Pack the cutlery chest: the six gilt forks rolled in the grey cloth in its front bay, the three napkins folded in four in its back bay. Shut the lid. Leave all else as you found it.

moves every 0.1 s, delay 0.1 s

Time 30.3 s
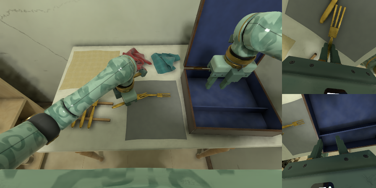C558 R569603319500600500600500499040e624556273 L489635320500600499541499409009e431598278 E500558

L531499510501515500500e530495508
L532499511501515500500
L534500511500515500500
L535500511500516499500
L533500510501514499500
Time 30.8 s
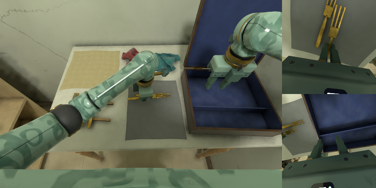C558 R569603319500600500600500499040e624556273 L506636325499600499513499401009e447594283 E500558

L521500506501509499500
L507499502
hold
hold
L500506500
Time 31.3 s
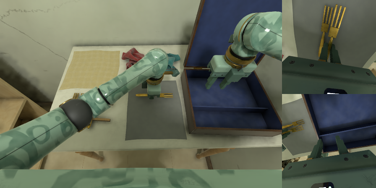C558 R569603319500600500600500499040e624556273 L513636328500600500502500400009e456590286 E500558

L500512500
L500513500
L500510500
L500507500
L500504499500500500511
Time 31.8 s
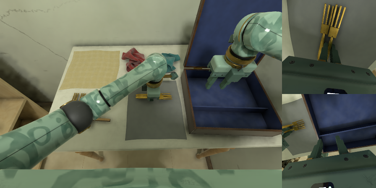C558 R569603319500600500600500499040e624556273 L513641328500600500502500400009e456591285 E500558

hold
hold
L499500500
hold
hold
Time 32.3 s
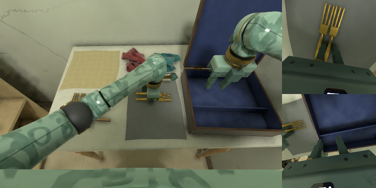C558 R569603319500600500600500499040e624556273 L513642328500600500502500400020e456591284 E500558

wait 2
L500491500
L500483500
L500483500
L499488499500499500509
L498492499500494500500
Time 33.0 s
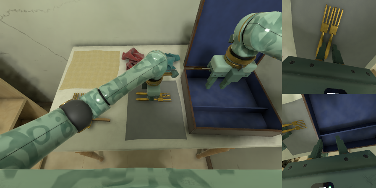C558 R569603319500600500600500499040e624556273 L513637328500600500502500400020e455590285 E500558

L496496498500488500500
L491498497500485500500
L487499496500484500500
L483499495500484500500
L479499494500485500500
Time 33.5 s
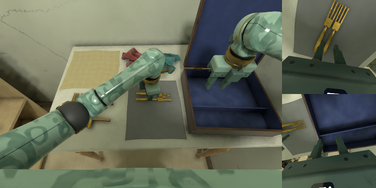C558 R569603319500600500600500499040e624556273 L510635327500600500523500403029e452592284 E500558

L476499492499485500500
L474499492499485500500e480510491
L471499491500485500500
L469499491500484500500
L468499491499484500500
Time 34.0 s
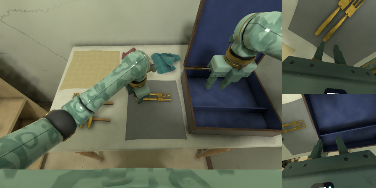C558 R569603319500600500600500499040e624556273 L496634323500600500549500413029e441597280 E500558

L467500490499485501500e463496498
L466500490500485501500e461494497
L465500490500485500500
L466500490499485500500
L466499491499485500500
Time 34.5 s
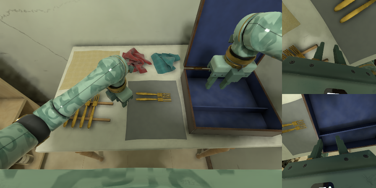C558 R569603319500600500600500499040e624556273 L478634318500600500573500431029e422597276 E500558

L467499491499485500500
L468500490500485500500e473498484
L470500491500485500500e477499484
L472500492500484500500
L475500493499484500500
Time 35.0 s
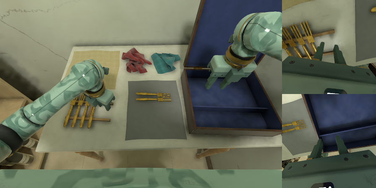C558 R569603319500600500600500499040e624556273 L461634313500600500589500454029e407595269 E500558

L478500494499485500500
L482500494500485501500
L485499495500485501500
L489499497500485500500e493498493
L494500498500486500500
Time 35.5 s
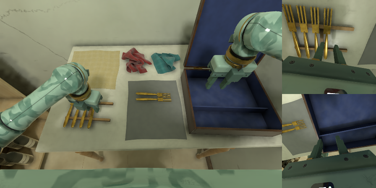C558 R569603319500600500600500499040e624556273 L450634310500600500598500482029e397592263 E500558

L497503499500491500500
L499506500
L500510500
L500513500
L500515500
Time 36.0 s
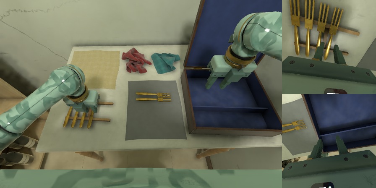C558 R569603319500600500600500499040e624556273 L448636310500600500600500496029e397593261 E500558

L500515499
L500509499
hold
hold
L500501500500500500496
hold
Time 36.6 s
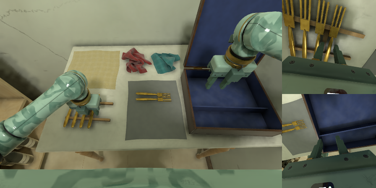C558 R569603319500600500600500499040e624556273 L448642310500600500600500496029e398596258 E500558

hold
L500501499500500500496
hold
L500501499500500499496
hold
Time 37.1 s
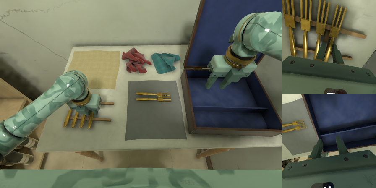C558 R569603319500600500600500499040e624556273 L448642310499600500600501496021e398596259 E500558

L500501499500500500496
hold
L501501499500500500497
hold
L500501499500500500497
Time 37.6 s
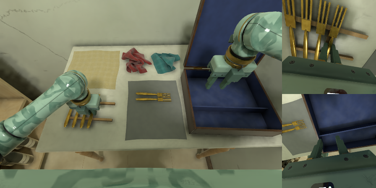C558 R569603319500600500600500499040e624556273 L448642310500600500600500496011e398596258 E500558

hold
hold
hold
hold
L500492499
L500483499
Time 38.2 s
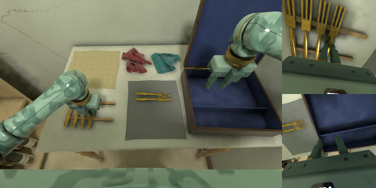C558 R569603319500600500600500499040e624556273 L448642309500600500600500496009e398596258 E500558

L500481500e496494507
L501486500500501500500
L501492500500507500500
L502497501500513500500
L503499501500515500500
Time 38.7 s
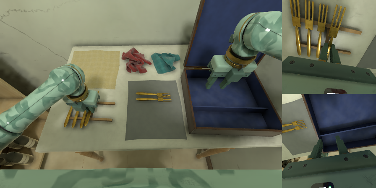C558 R569603319500600500600500499040e624556273 L448634309500600500599500489009e396593261 E500558

L505500502500515500500
L508500502500515500500
L510499503500515500500e510504504
L511499504500515500500e512505505
L513500504500516500500
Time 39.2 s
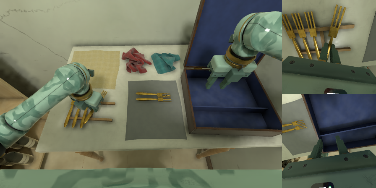C558 R569603319500600500600500499040e624557273 L452635311500600500592500461009e399594263 E500558

L515500505500516500500
L516499506500515500500
L518499506500515500500
L520500506500515500500
L522500507500515500500
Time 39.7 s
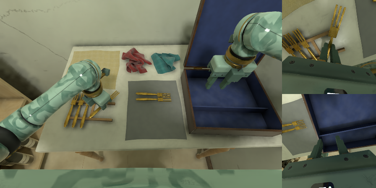C558 R569603319500600500600500499040e624556273 L461635314500600499577500436009e407596268 E500558

L524499508500515500500e523504510
L525499509501515500500e525504510
L527499509501515500500e525503511
L528500509500515500500e526502512
L530499511500515500500
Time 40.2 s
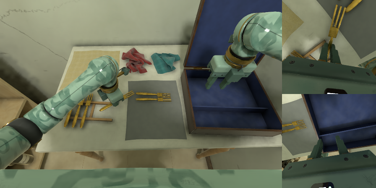C558 R569603319500600500600500499040e624556273 L475635319500600500556500417009e419597275 E500558

L532499511501515500500
L533499511501516499500
L534500512500515499500
L536500513500515500500
L538500513501515500500
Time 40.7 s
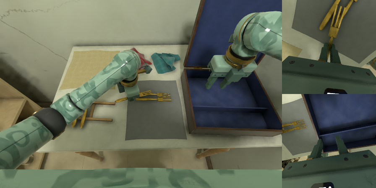C558 R569603319500600500600500499040e624556273 L492635325500600499530499405009e435595281 E500558

L539499513501516500500
L541499514501516499500
L539500514501514499500
L524500509501508500500
L508499503
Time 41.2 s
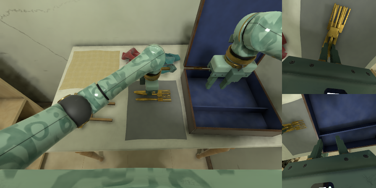C558 R569603319500600500600500499040e624556273 L513635332499600500503500400009e455588288 E500558

L500499499500500499500
hold
hold
L500506499
L500511497
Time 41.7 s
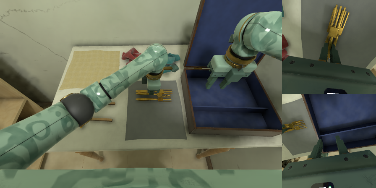C558 R569603319500600500600500499040e624556273 L513635333500600500502500400009e457587288 E500558

L500511496
L500509497500499500500
L500507498
L500504499500499500511
L500502499
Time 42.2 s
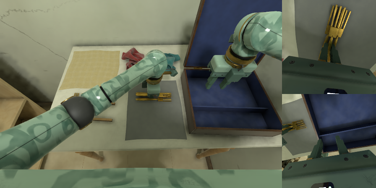C558 R569603319500600500600500499040e624556273 L513641331500600499503499400009e457588287 E500558

hold
hold
hold
hold
hold
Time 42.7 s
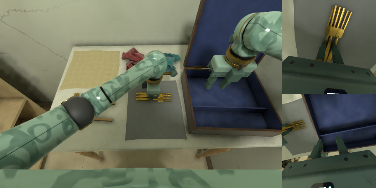C558 R569603319500600500600500499040e624556273 L513641331500600499504499400020e457589287 E500558

hold
hold
hold
hold
L499491500
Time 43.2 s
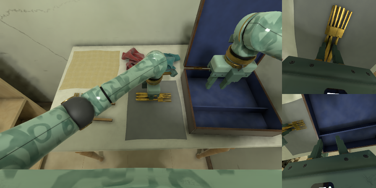C558 R569603319500600500600500499040e624556273 L513641331500600499504499400020e457589287 E500558

L499483500
L500482499
L500487499500499500509
L498493499500494500500
L494497498500488500500
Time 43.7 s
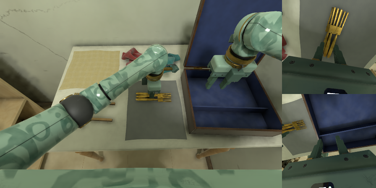C558 R569603319500600500600500499040e624556273 L513634331500600500505500400029e457588288 E500558

L490499497500485500500e494508494
L485499496500484500500
L480500494500485500500
L477499493500485500500
L473500491500485500500
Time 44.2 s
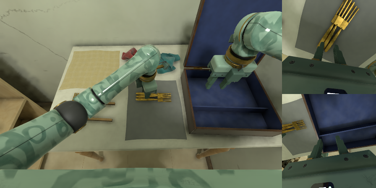C558 R569603319500600500600500499040e624556273 L506634329500600500532500405029e452592285 E500558

L470500490500485500500
L467500490499485500500
L465500490499485500500
L463500490500485500500
L462500489500485500500e459498494
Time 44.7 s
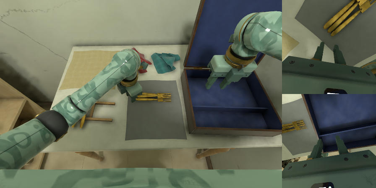C558 R569603319500600500600500499040e624556273 L488634324500600500558500418029e437597280 E500558

L461500488499485501500
L461500488499485500500
L461500488499485500500
L462500489499485500500
L463500489499485500500e470497483
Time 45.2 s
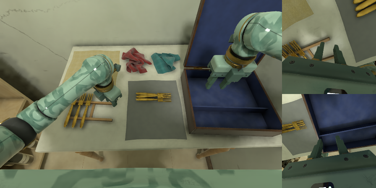C558 R569603319500600500600500499040e624556273 L467634318500600500578500438029e415596274 E500558

L464500490500485500500e472496481
L466500490500485500500e473495482
L469500490500485500500e476494483
L472500491499485501500e479494485
L475499493499485501500
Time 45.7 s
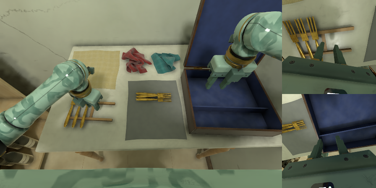C558 R569603319500600500600500499040e624556273 L449634313500600500593500463029e400594264 E500558

L480500494500485500500
L483500495500485500500
L488500496500485500500
L493500498500486500500
L497503499500491500500
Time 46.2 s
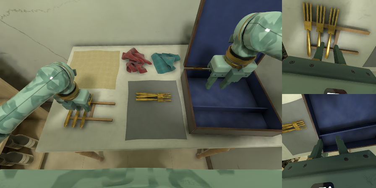C558 R569603319500600500600500499040e624556273 L440634310500600500600500490029e392590258 E500558

L499506499
L500509499
L500513500e507509494
L500516500
L500515500
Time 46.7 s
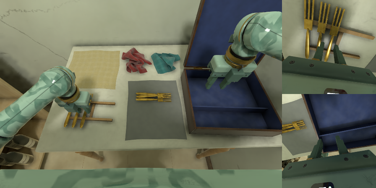C558 R569603319500600500600500499040e624556273 L439639310500600500600500496029e393592256 E500558

L500509500
hold
hold
hold
L500501499500500500496
hold
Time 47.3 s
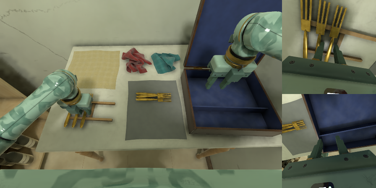C558 R569603319500600500600500499040e624556273 L439642310500600500600500496029e394594255 E500558

L500501500500500501496
hold
L500501500500500500496
hold
L499501500500500500496
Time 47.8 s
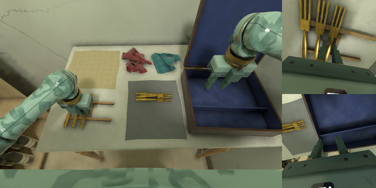C558 R569603319500600500600500499040e624556273 L440642310500600499600500496017e394594255 E500558

hold
L499501500500500501497
hold
L500501500500500501497
hold
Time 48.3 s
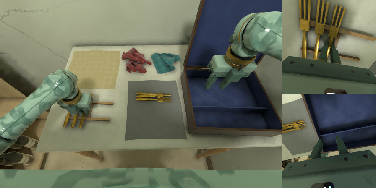C558 R569603319500600500600500499040e624556273 L440642310500600499600500496010e394594255 E500558

hold
hold
L499492499
L499483499
L500481500
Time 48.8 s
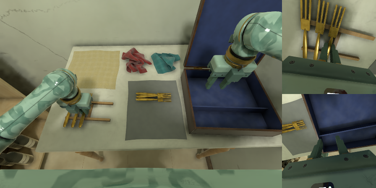C558 R569603319500600500600500499040e624556273 L440639310500600499600500496009e394593255 E500558

L500486500500501500500
L501492500500506500500
L502497500500512500500e502502500
L504499501500515500500
L506499502500516500500
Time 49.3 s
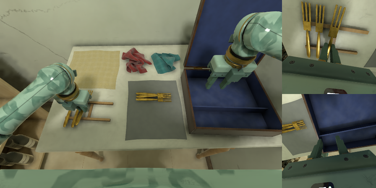C558 R569603319500600500600500499040e624556273 L440634310500600500599500484009e392591258 E500558

L509499503500515500500
L511500503500515500500
L512500503500515500500
L514499504500515500500
L517499505500515500500e515506509
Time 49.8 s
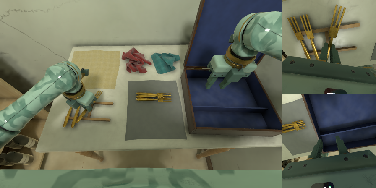C558 R569603319500600500600500499040e624556273 L446634312500600499590500456009e396592261 E500558

L519499506500515500500
L521499506500515500500
L523499506501515500500
L525499507501516500500
L526499508500516500500
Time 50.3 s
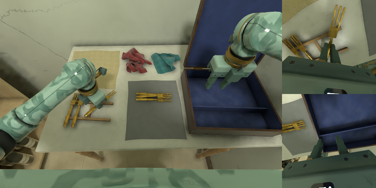C558 R569603319500600500600500499040e624556273 L457634315500600500573500432009e404595267 E500558

L528499509500515500500e526505514
L530499509500515499500
L533499509500515499500
L534499510501515500500
L535499511501515500500
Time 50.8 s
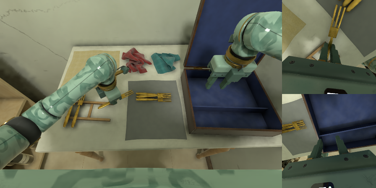C558 R569603319500600500600500499040e624556273 L473634321500600499551499414009e418596275 E500558

L536499512500515500500e536499512
L539500512500515500500
L541499512501515500500
L543499513501515500500
L543499514501515499500
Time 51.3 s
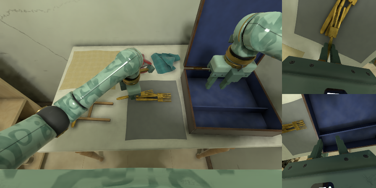C558 R569603319500600500600500499040e624556273 L494634327499600499524500403009e438595283 E500558

L546499514501516499500
L544499513501515500500
L528499508501509500500
L509499503
hold
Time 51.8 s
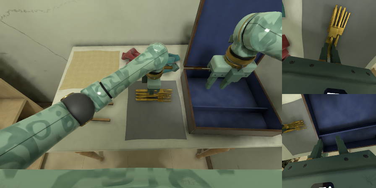C558 R569603319500600500600500499040e624556273 L513634333499600500501500400009e457586288 E500558

hold
L500506500
L500512500
L500513499
L500510499
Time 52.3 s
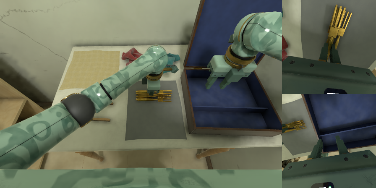C558 R569603319500600500600500499040e624556273 L513638333500600500502500400009e458587288 E500558

L500507499
L500505500500500500511
hold
hold
hold
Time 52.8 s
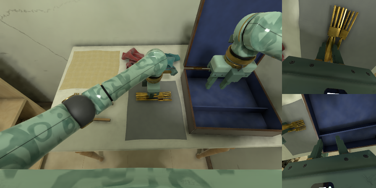C558 R569603319500600500600500499040e624556273 L514641333500600500502500400020e458587287 E500558

hold
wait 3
L500490499
L500482499
L499482500
L499486500500499500509
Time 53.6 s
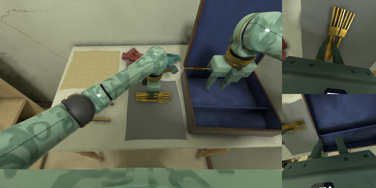C558 R569603319500600500600500499040e624556273 L514637333500600500502500400020e458587288 E500558

L497492499499493500500
L494497498499488500500
L489500496500485500500
L484500494500484500500
L478500493500485500500
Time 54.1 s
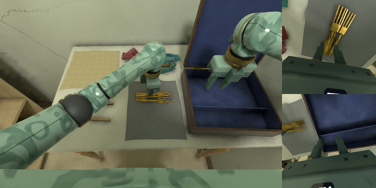C558 R569603319500600500600500499040e624556273 L511633332500600500517500401029e455588288 E500558

L474500492500485500500
L470500492500485500500e475514490
L467500491500485500500e473513489
L463500489500485500500e469511488
L461500489499485500500
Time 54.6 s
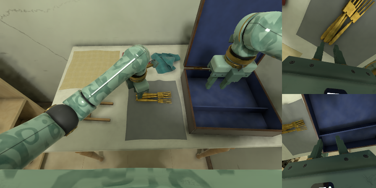C558 R569603319500600500600500499040e624556273 L496633328500600500544500410029e443595283 E500558

L459500488499484500500
L457501488499484500500e454497493
L456501488499485500500
L456500488499485500500
L457500487500485500500
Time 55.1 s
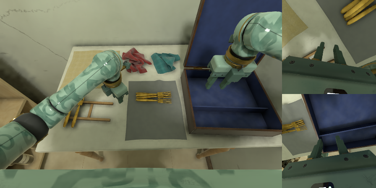C558 R569603319500600500600500499040e624556273 L474633322500600500568500427029e420596277 E500558

L458500488500485500500
L459500488499485500500e468495480
L460500489499484500500e471495479
L462501489500485501500e473494479
L465501490500485501500e475492480
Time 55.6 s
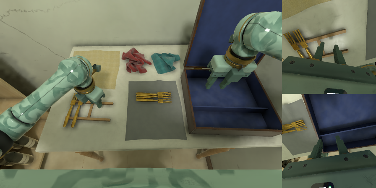C558 R569603319500600500600500499040e624556273 L451633316501600500586499450029e401594266 E500558

L469500491499485500500e478492482
L472500492499484500500
L477500493500485500500
L481500495500485500500
L487500496500485500500
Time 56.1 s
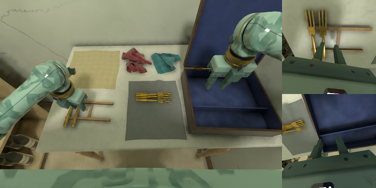C558 R569603319500600500600500499040e624556273 L435634311500600500597500476029e390589256 E500558

L492501498500486500500
L496503499500491500500
L499506499
L500510499
L500513500e507509495
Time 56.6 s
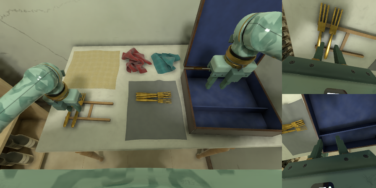C558 R569603319500600500600500499040e624556273 L431635310500600500600500496029e387588254 E500558

L500515500e508510495
L500515499e507509495
L500509500
hold
hold
